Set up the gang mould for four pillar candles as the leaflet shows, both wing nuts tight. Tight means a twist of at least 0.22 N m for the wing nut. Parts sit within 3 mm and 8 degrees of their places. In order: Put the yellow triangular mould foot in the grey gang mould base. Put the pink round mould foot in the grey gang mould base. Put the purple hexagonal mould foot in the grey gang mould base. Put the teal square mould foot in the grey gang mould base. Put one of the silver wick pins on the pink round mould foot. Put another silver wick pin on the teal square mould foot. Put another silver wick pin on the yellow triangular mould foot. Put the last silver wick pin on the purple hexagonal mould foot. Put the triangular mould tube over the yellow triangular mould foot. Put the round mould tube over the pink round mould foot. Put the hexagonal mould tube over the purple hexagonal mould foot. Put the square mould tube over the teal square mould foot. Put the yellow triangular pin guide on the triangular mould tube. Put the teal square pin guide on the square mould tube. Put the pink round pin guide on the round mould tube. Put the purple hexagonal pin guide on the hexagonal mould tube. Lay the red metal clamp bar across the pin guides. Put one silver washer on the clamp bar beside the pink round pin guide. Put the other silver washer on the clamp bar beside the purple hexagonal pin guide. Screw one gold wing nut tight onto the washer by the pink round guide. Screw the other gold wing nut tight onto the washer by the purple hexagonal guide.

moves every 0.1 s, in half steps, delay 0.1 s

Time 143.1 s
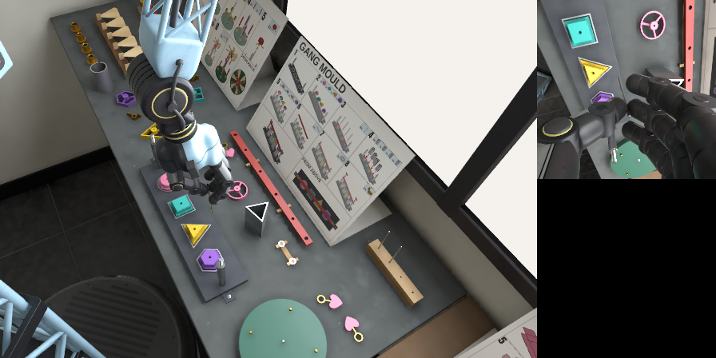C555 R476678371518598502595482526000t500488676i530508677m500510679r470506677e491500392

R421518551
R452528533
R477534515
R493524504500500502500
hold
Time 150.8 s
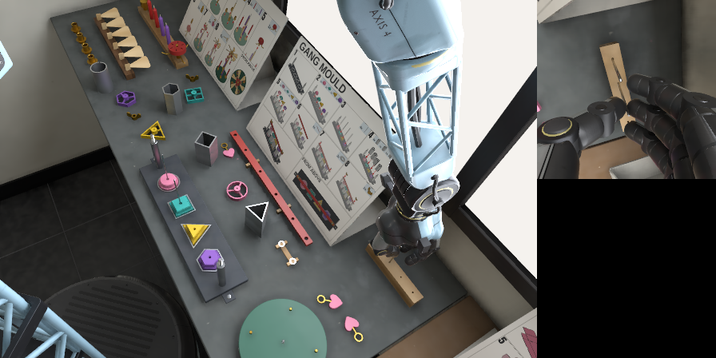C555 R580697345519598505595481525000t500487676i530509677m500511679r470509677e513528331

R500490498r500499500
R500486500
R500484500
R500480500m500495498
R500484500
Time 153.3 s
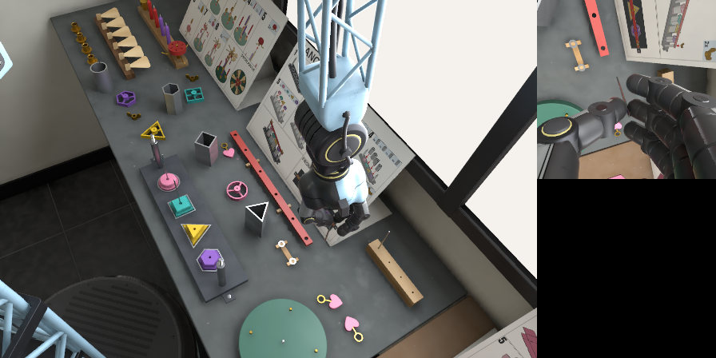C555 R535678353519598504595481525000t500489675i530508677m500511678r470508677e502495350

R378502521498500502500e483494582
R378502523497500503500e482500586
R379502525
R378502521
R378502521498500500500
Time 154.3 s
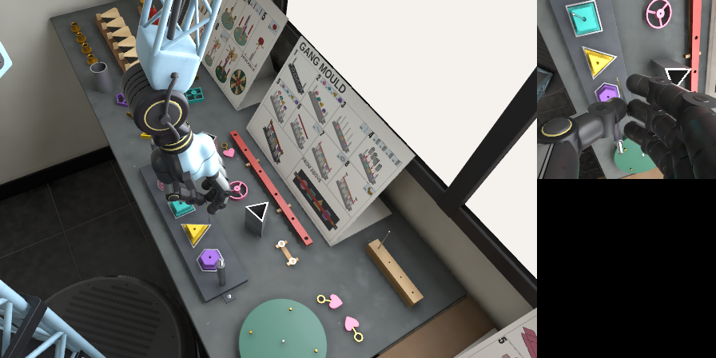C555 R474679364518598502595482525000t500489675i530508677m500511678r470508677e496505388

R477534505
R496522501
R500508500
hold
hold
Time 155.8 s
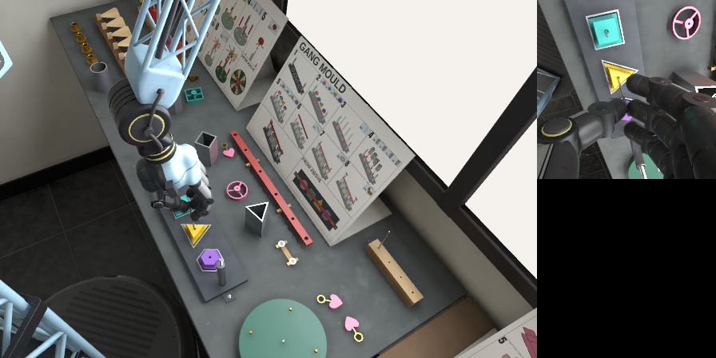C555 R469690365517599501595483525000t500488675i530508677m500510678r470508677e497516392

R498514500
R500510502
R500506500
hold
hold
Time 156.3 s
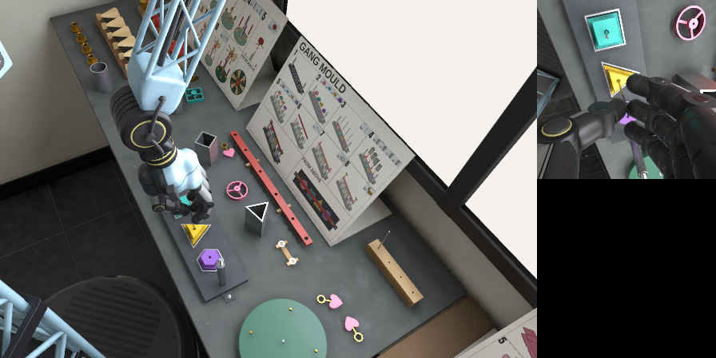C555 R468693365517599501595483525000t500488675i530508677m500510678r470508677e498520393

hold
Rt500502500m500497499
R500502500t500501500m500499500
Rt500499500i500501500m500501500r500501500
R500500500
R498496500t500499499i500502500m500501499r500502500
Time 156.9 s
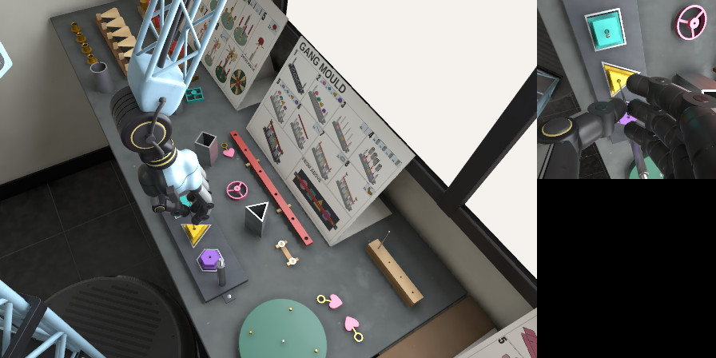C555 R468693365517599501595483525001t500487676i530509677m500512679r470509677e498520393

R498490500t500498500i500502500m500501500r500502500
R500476500t500495500i500506500m500505500r500506500
R506462499t500494500i500507500m500506500r500506500
R525448494i500506501r500506501
R551444489500498500500t500497500m500502500
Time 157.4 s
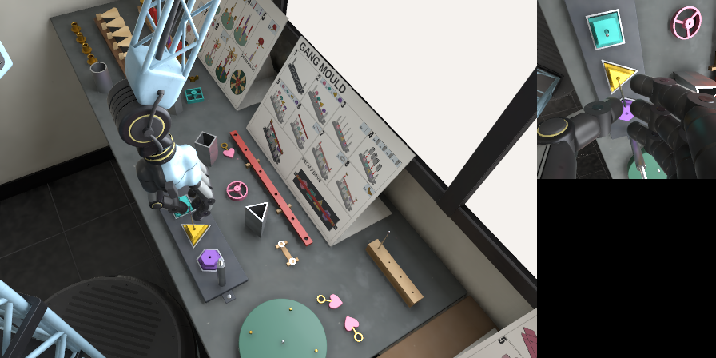C555 R469689365517599501595483525009t500483676i530514677m500515678r470514677e497515392

R586458481500496500500
R612478477502494500500
R625490472502492500500i500501500
R627494472502490500500
R625494474502490500500
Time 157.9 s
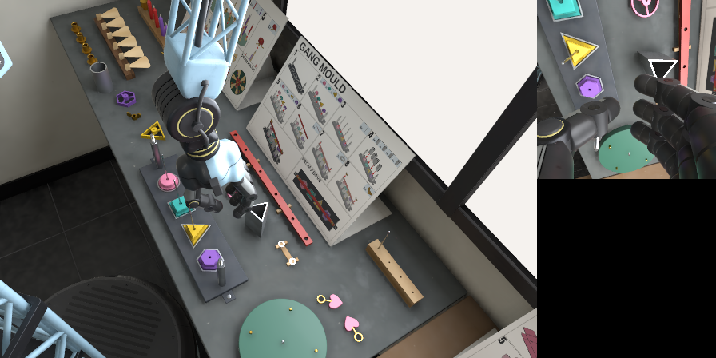C555 R492680360517598502594483529014t500480676i530517678m500518678r470517678e498499376

R623496474502490500500
R625498472502490500500
R625498472502490500500
R625498474502490500500
R626498476502490498500
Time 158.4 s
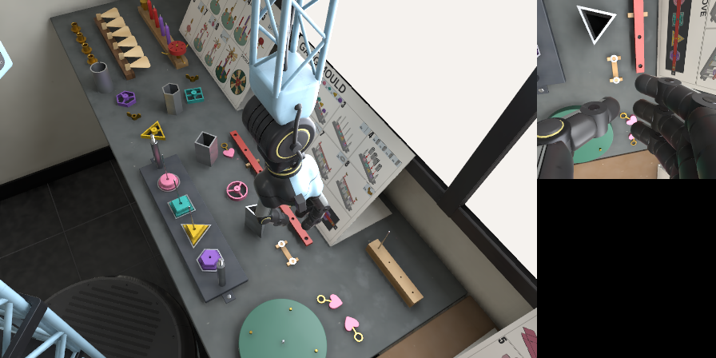C555 R525679353517598505591483538014t500480676i530518678m500518678r470517678e502496353

R624498478502490498500
R624500485504490499500
R624500497504492499500
R621500510502492498500
R601512529502494498500
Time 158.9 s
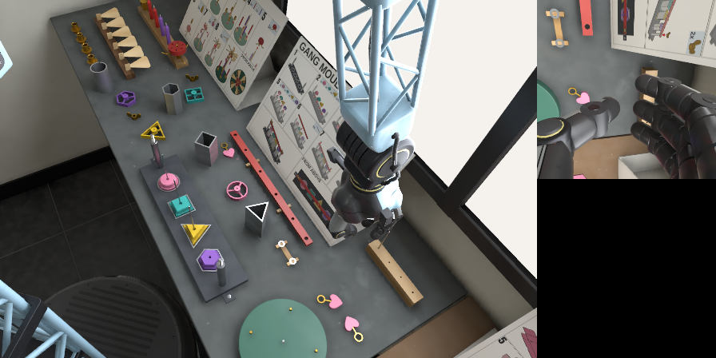C555 R558679349516598508587482546014t500480676i530518678m500518678r470517678e506504328

R573528535502496498500
R540540524
R515542511
R500528502
R496510501
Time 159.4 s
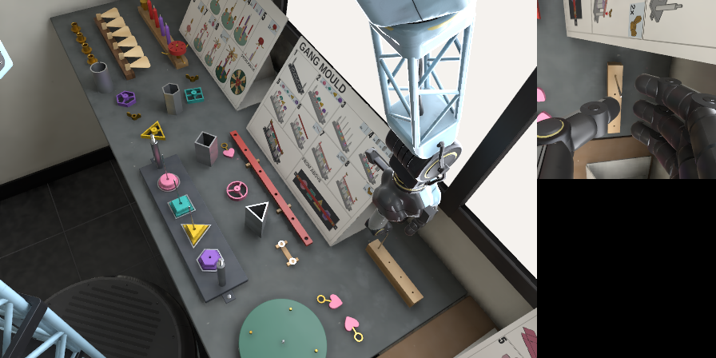C555 R575687355516598509586481548014t500480676i530518678m500518678r470517678e511519326

hold
hold
hold
hold
R500516498
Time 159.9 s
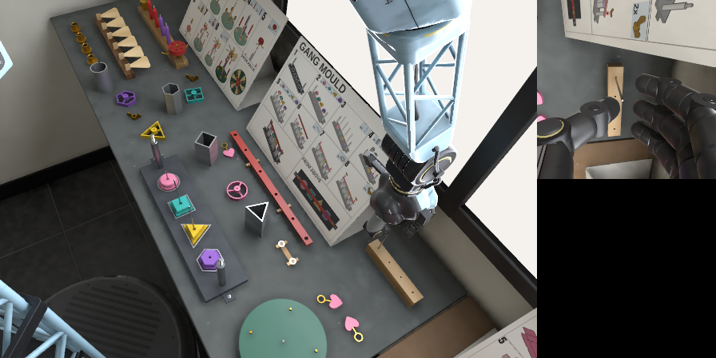C555 R575688355517598509585481548014t500480676i530518678m500518678r470517678e511519327

R502532498
R502538498
R502530500
R498522500
R498516500500500500500
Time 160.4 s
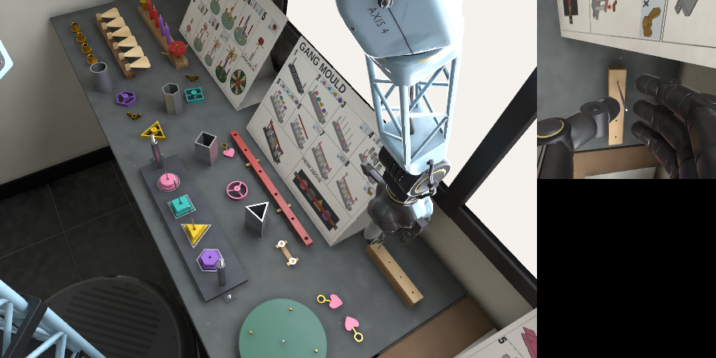C555 R575695354517598509585481548014t500480676i530518678m500518678r470517678e512525327

R500510500
R500508500
hold
hold
hold
Rt500503500i500497500m500496500r500497500
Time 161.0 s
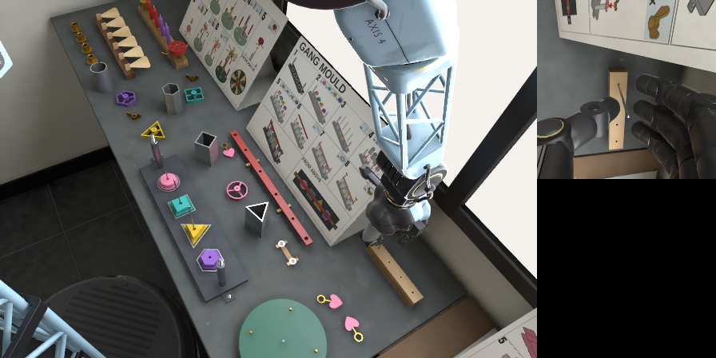C555 R575697354517598509585481548014t500480676i530518678m500518678r470517678e512528327

R500500498t500505500i500495500m500495500r500495500
Rm500495500
Rt500505500i500495500m500494500r500495500
Rt500505500i500495500m500494500r500495500
Ri500495500m500494500r500495500
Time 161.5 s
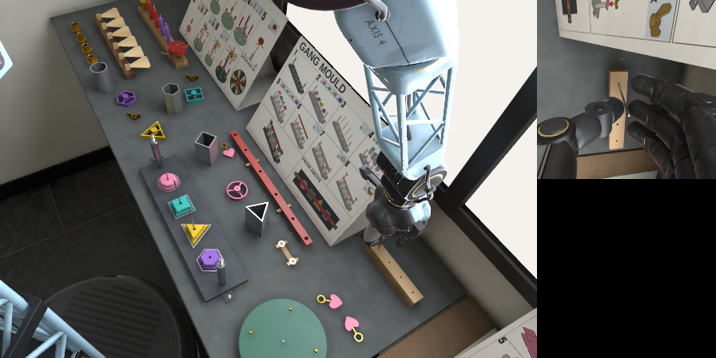C555 R575697354517598509585481548002t500486676i530512678m500511678r470511678e512528327

Rt500501500i500499500m500499499r500500499
Rt500503498i500500499m500497498r500500499
R498498500t500505497i500499499m500496498r500500499
R498496500
R500490500m500495498r500498499
R500486498t500504499r500498500
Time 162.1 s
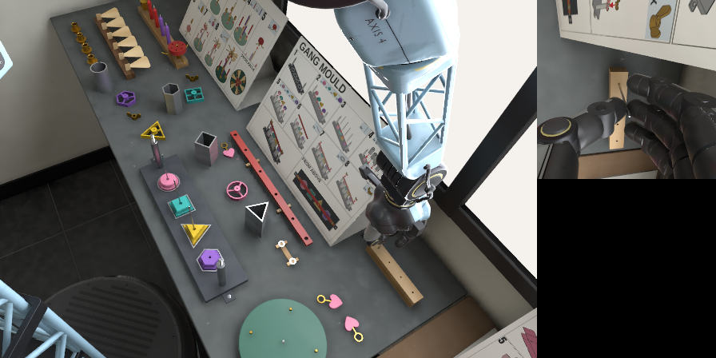C555 R575697354517598509585481548000t500488675i530508677m500511679r470509677e512527327

R500482498
R500480500
R502484500
hold
hold
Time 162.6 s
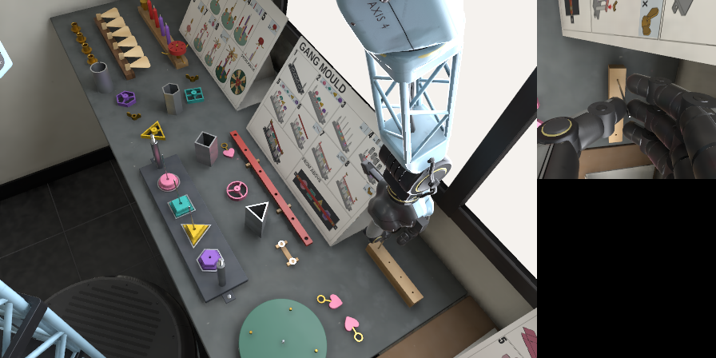C555 R575693354517598509585481548000t500488675i530508677m500511679r470507677e512524327

hold
R498494500
R498486500
R500480500
R500480500
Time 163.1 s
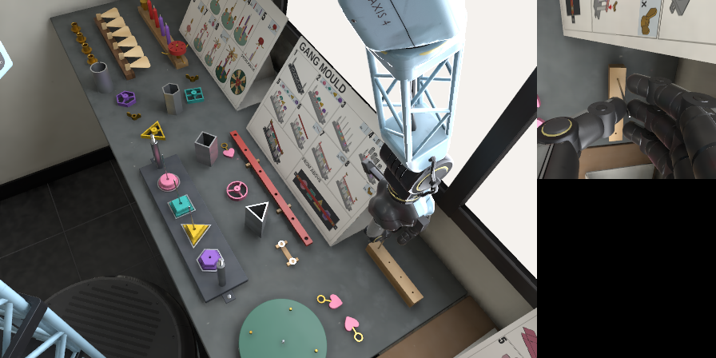C555 R575692354517598509585481548000t500488675i530508677m500511679r470507677e511522326

R500478500
R500474500
R496464499
R483458498
R450460497
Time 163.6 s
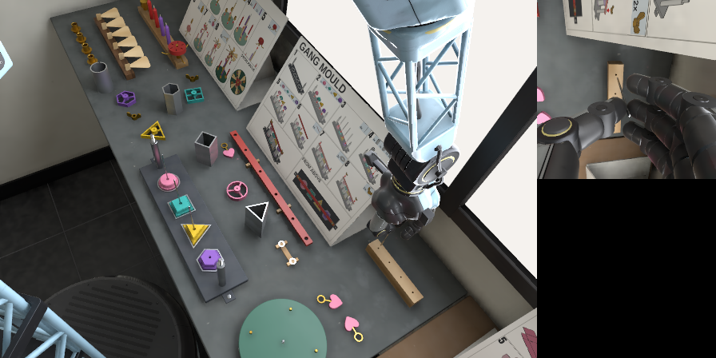C555 R575685354517598509585481548000t500488675i530508677m500511679r470507677e510516326

R415470495
R392482494
R382490494498500502500
R379496492
R380500494
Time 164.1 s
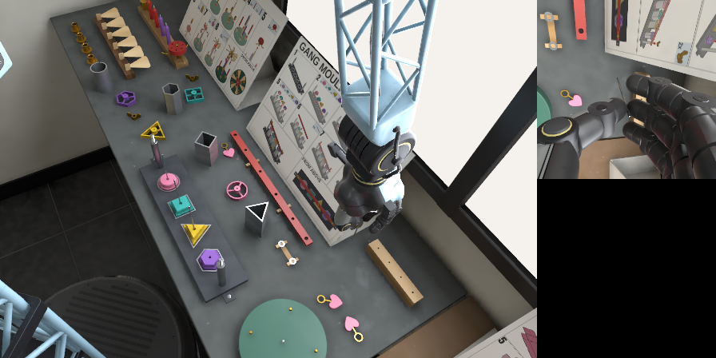C555 R553678352517598509585481548000t500488675i530508677m500511679r470507677e505501332

R377500493
R377500493498500502500
R379500492496500501500
R380502494
R380502494
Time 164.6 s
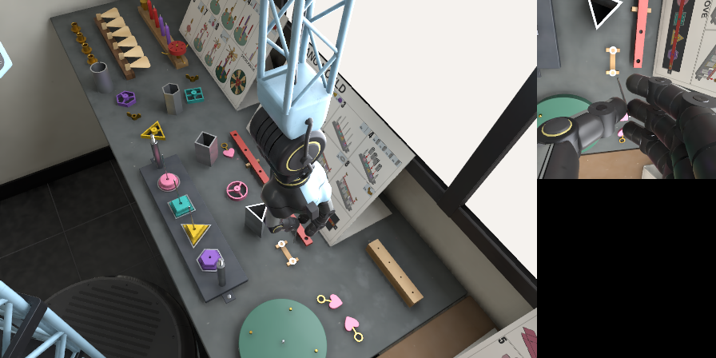C555 R521678350517598508585481549000t500488675i530508677m500511679r470507677e502494347

R379502492498500502500
R381504492i500499500m500494498
R388508492
R403514495e507542552
R421520493e510550545
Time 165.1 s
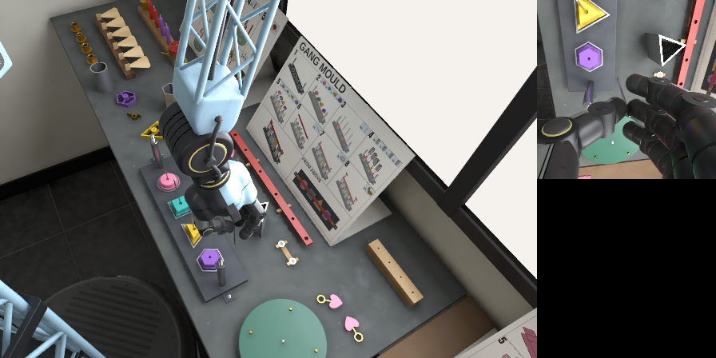C555 R487679348516598507586482549000t500488675i530507677m500511679r470507677e502501363

R452530498498500500500e512552528
R479534499
R494524499
hold
hold
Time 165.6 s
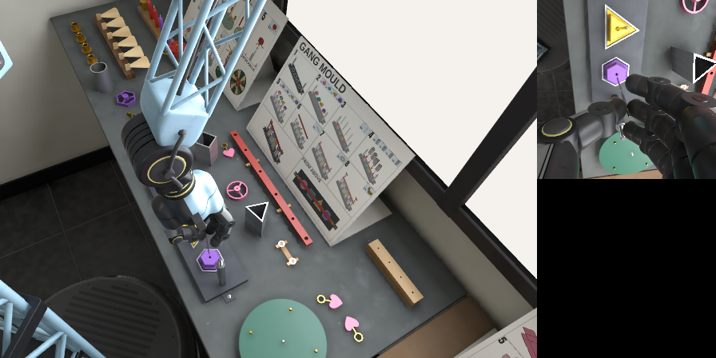C555 R478685348516598506586483549000t500488675i530507677m500510679r470507677e505510367

hold
R500506502
R500514502
R500514502498500500500
R500508500
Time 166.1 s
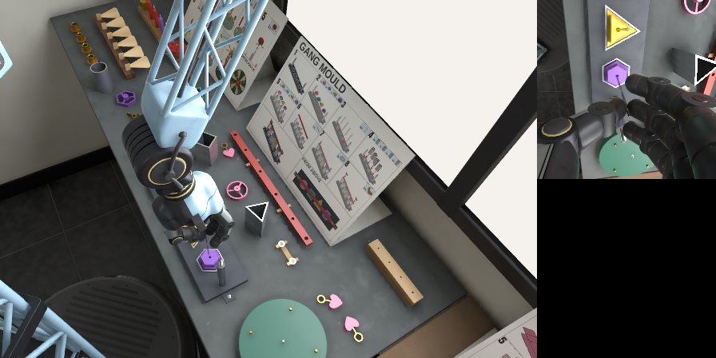C555 R478687348516599506586483549000t500488675i530507677m500510679r470507677e505512367

R500508500
R500510500
R500510500
R500510500
R500514500
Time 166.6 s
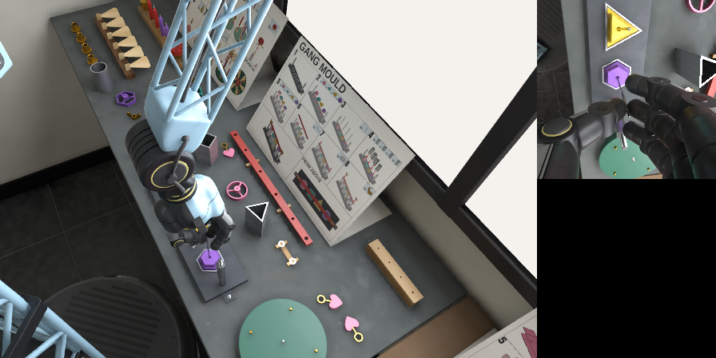C555 R479689348516599506586484549000t500488675i530507677m500510679r470507677e506515369

R500516500
R498514500m500493497
R498512500
hold
hold
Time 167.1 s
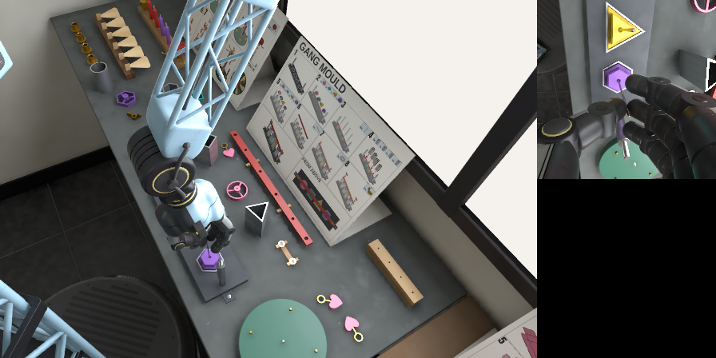C555 R478693348516599506586484549000t500488675i530507677m500510678r470507677e507519369

hold
R500500500t500502499m500497499
R500502500t500501500m500499500
Rt500499500i500501500m500501500r500501500
R500498500t500499500
R500496500t500498500i500502500m500501500r500502500
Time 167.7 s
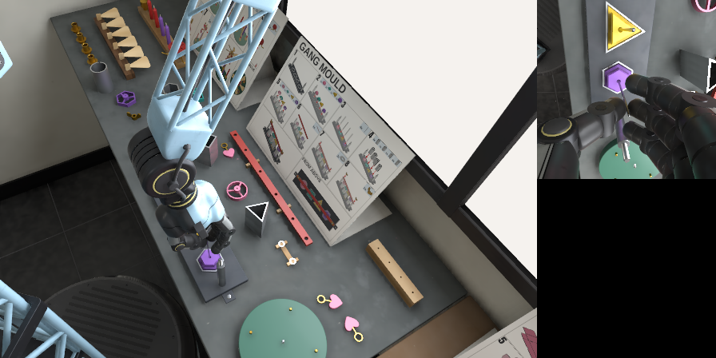C555 R479693348516599506586484549001t500487676i530508677m500512679r470507677e507519369

R500492500i500502500m500501500r500502500
R500480500t500495499i500506500m500505499r500506500
R503466503500498500500t500492500i500510501m500508500r500510501
R516458517500494502500t500489500i500513501m500510500r500513501
R537458537499486504500t500487501i500513501m500511500r500514501
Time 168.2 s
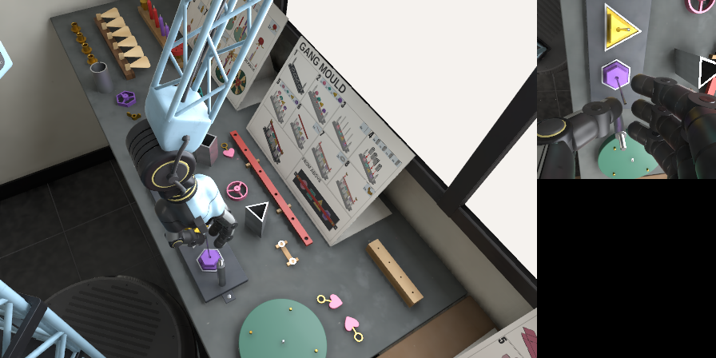C555 R479688348516599506585484550013t500481675i530515678m500517678r470515677e506514369

R561470560495472507500t500487500i500513500m500511499r500513500
R577488577494460512500t500488500i500512500m500511500r500512500
R582502584492456512500m500508500
R581514578492458512500t500496500
R563532562495468507500
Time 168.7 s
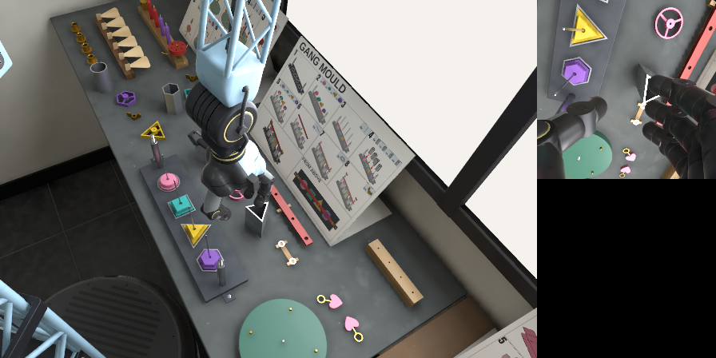C555 R496684366506600505567493574043t500466676i530532678m500532678r470532678e499500375

R542548542497480505500
R519554520
R506544507
R500526500
hold
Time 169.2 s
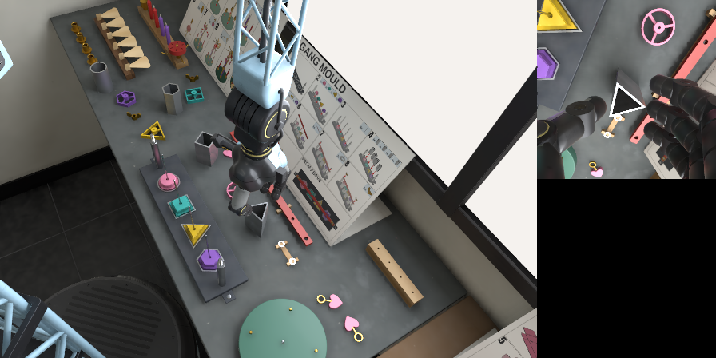C555 R504695373502600503557497582045t500465676i530533678m500533678r470533678e502510376

hold
hold
R498522500
R498544500
R498548498
R502534500
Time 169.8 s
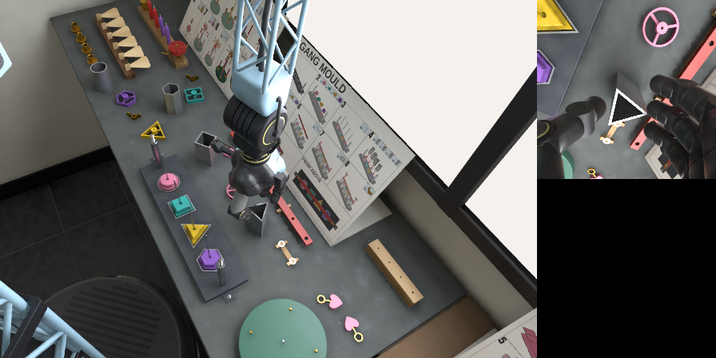C555 R504700373502600503558496582045t500465676i530533678m500533678r470533678e503516378

R500524498
R500516500
R498512500
R500508500
hold
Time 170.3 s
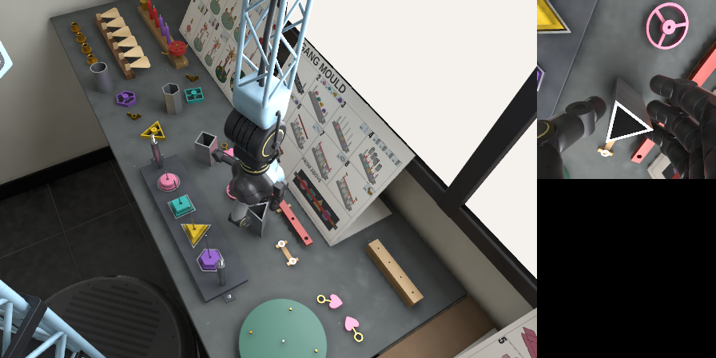C555 R504707373502600503558496582045t500465676i530533678m500533678r470533678e504522379

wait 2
Rt500503500i500496500m500496500r500497500
Rt500507500i500493500m500493500r500493500
Rt500510500i500490500m500490500r500490500
Rt500501500i500499500m500499500r500499500
Rt500504499i500498499m500497499r500498499
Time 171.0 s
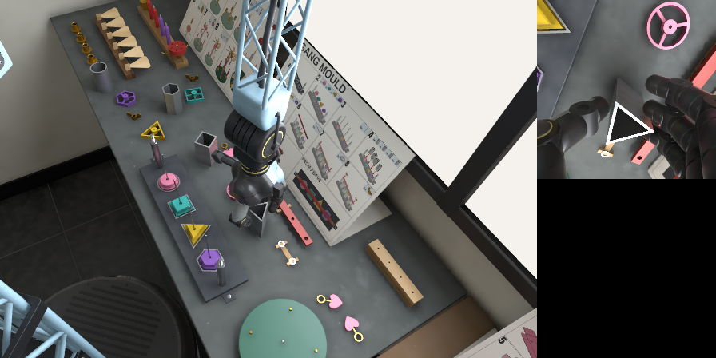C555 R504707373502600503558496582034t500470676i530527678m500527678r470527678e504523379

Rt500502500i500498500m500497500r500498500
Rt500505500i500495500m500495500r500496500
Rt500501500
Ri500501500m500499500r500501500
Rt500503499i500500499m500498499r500499500
Rt500507498i500499499m500497499r500498499
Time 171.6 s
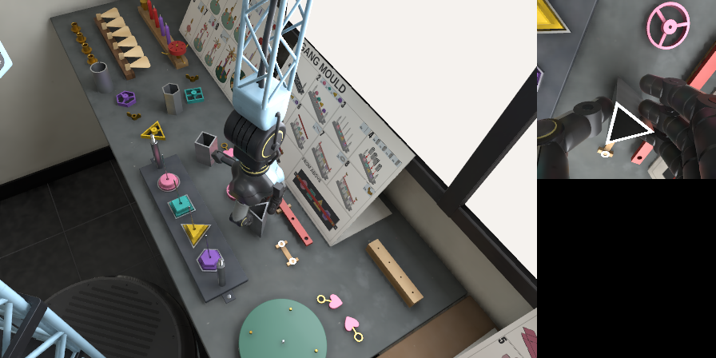C555 R504707373502600503558496582028t500473676i530523678m500524678r470524678e504523379

Rt500508497i500497499m500496498r500497499
R500498500t500508498i500497500m500495499r500496499
R500494500
R500486500r500495499
R500480500t500507498i500498500m500493498r500494499
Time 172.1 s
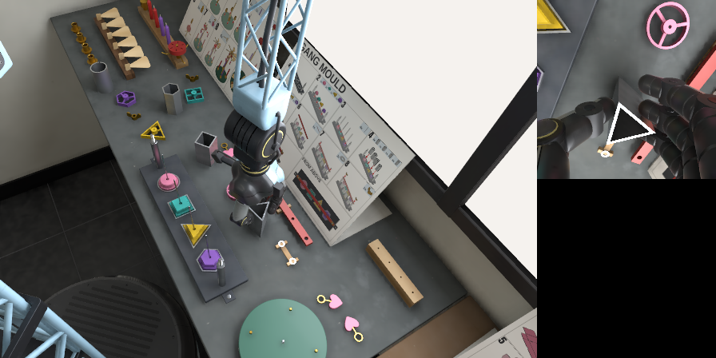C555 R504707373502600503558496582025t500476675i530520677m500524678r470524678e504522379

R500476500
R500476500t500506498i500499500r500495499
R500480500t500507498
Rt500508497i500499499m500493498r500494498
hold
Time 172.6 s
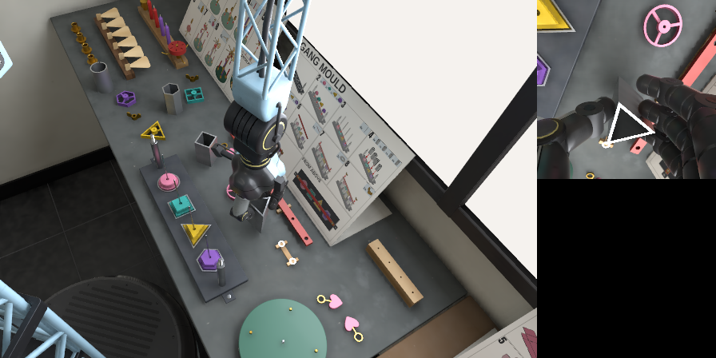C555 R504701373502600503558496582024t500476675i530519677m500523678r470524678e503517378

Rt500508498
hold
R500488500
R500466500
R496436499
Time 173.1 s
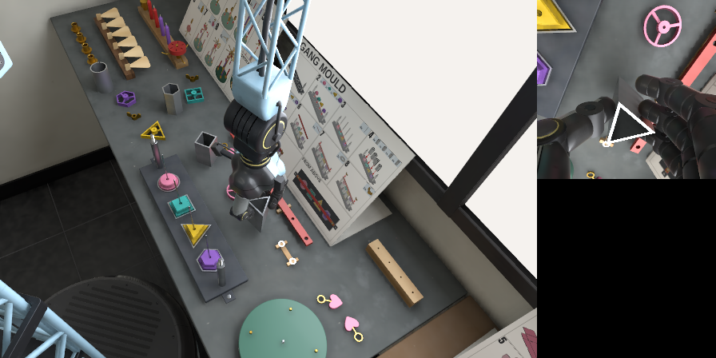C555 R504701373502600503558496582024t500476675i530518676m500523678r470523678e503516378

R489410498500502498500
R468402495500506498500
R439408491500514500500
R411428485500518500500
R394450483500520498500
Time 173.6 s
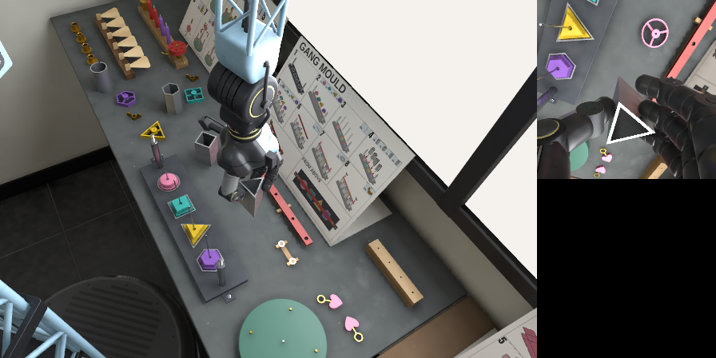C555 R497679372504600503562495579024t500476676i530518676m500523678r470523678e495494377

R383468483500522498500
R379480482500520498500
R404512485500514498500e499540543
R451562491e537584510
R487594497e557608487
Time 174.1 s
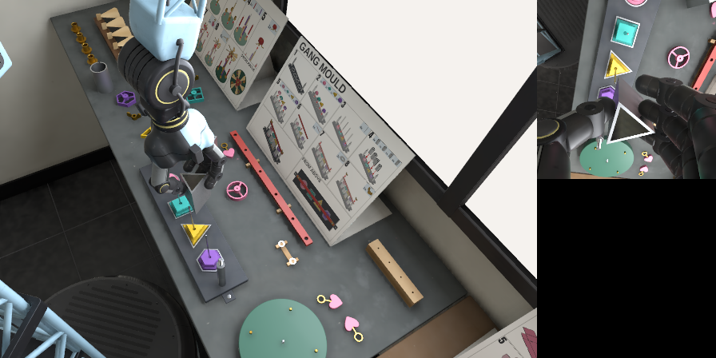C555 R469672368507600503574493567024t500476676i530518676m500523678r470523678e488492391

R500594500
R498578500
R496558501
R500538500
R502518498
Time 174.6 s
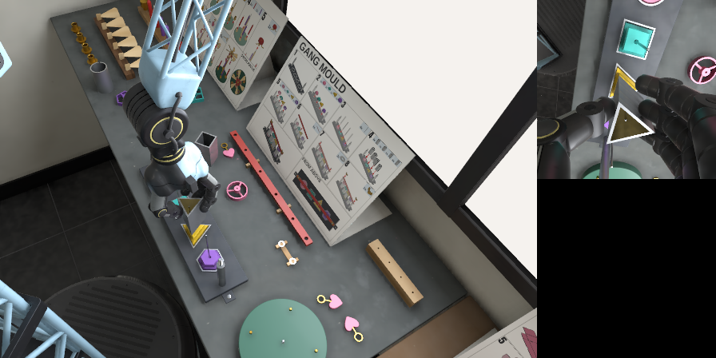C555 R467695368506600502574494567024t500476676i530518676m500523678r470523678e498519391

R500504500
hold
hold
R500504500498500502500
R500510498499500504500
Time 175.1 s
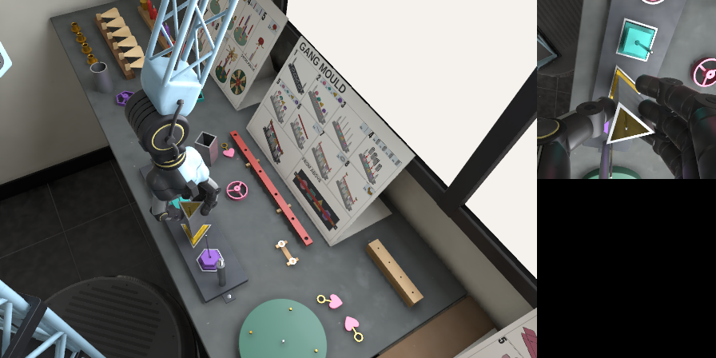C555 R467696367506600502574494567024t500476676i530518676m500523678r470523678e499520391

R500510498
R500508498
R500506500
R500508502
R500508500
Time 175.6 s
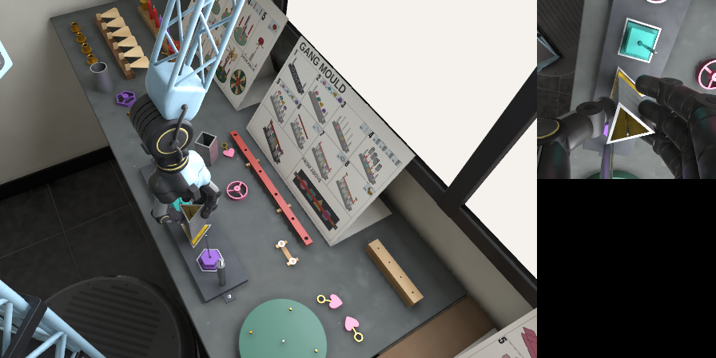C555 R467699367504600502575496567024t500476676i530518676m500523678r470523678e499522390

R500508500
R500508500
R500510500
R500510500
R500510500
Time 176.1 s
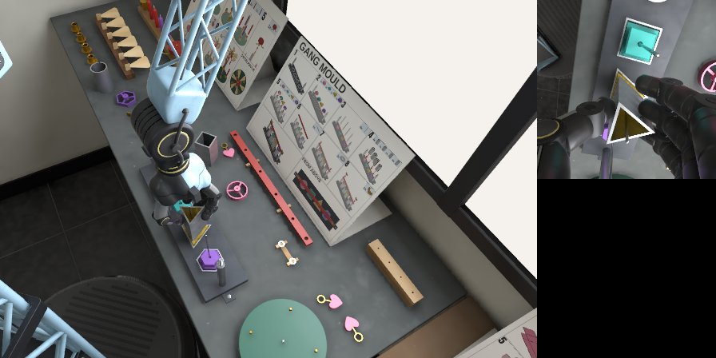C555 R467701367504600502574495567024t500476676i530518676m500523678r470523678e500524391

hold
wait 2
R500502500t500506498r500495499
Rt500503499m500497499r500498499
R500504500t500499500m500501500r500501500
R500506500i500501500
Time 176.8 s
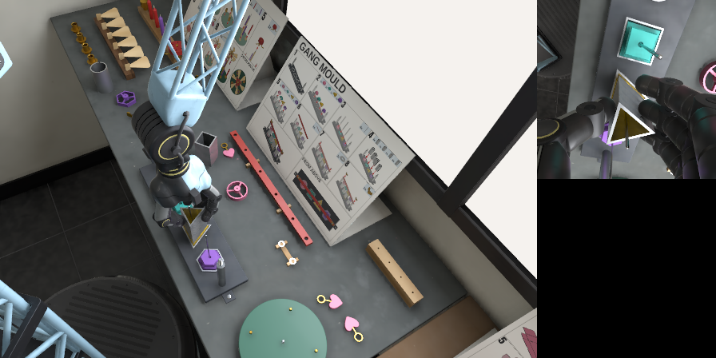C555 R467702367504600502574495567024t500476675i530518676m500523678r470523678e500526391

R500506500t500499500i500502500m500501500r500501500
Rt500499500m500501500r500501500
R498502500t500498500i500503500m500502500r500503500
Rt500493500i500507501m500506500r500507500
R500498500t500490500i500512501m500510499r500512500
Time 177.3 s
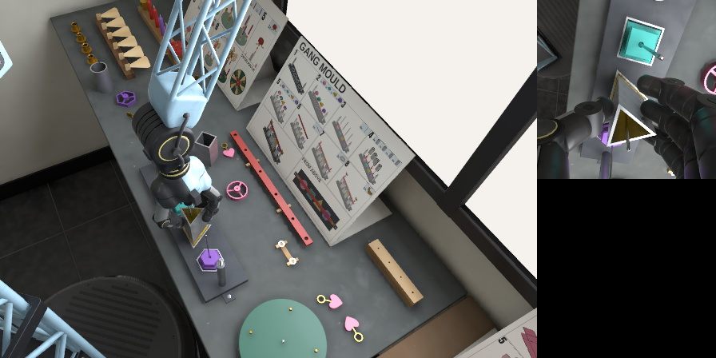C555 R467703367504600502575495567029t500474676i530520676m500526678r470525678e500527391

R500490500t500488500i500514501m500512499r500515500
R500474498t500489500i500514501r500511500
R498458502m500505500r500504500
R489436517
R477424536
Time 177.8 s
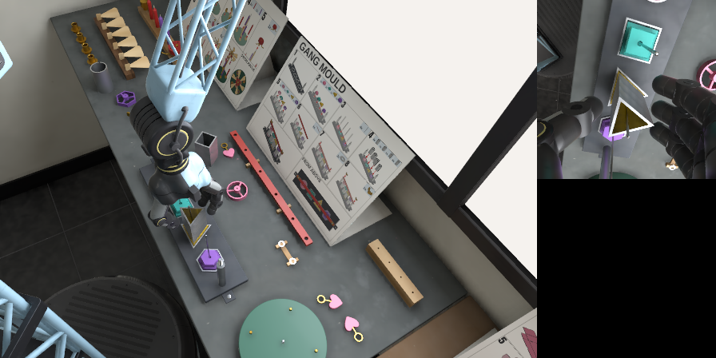C555 R467698367504600502575495567056t500460676i530537678m500539678r470541678e499522391

R456438567500502500500
R438464596
R429484612498504502500
R428494617500504502500
R427496615500504502500
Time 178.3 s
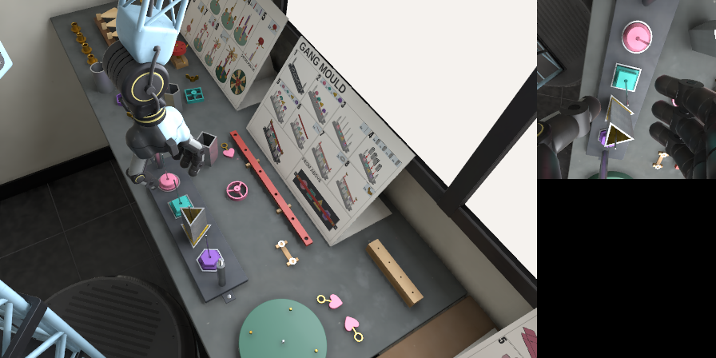C555 R455685386504600502576496565058t500459676i530539678m500539678r470540678e484507408

R427498613500506500500
R427500615500506500500
R427500613500506502500
R427500613500506502500
R429500612
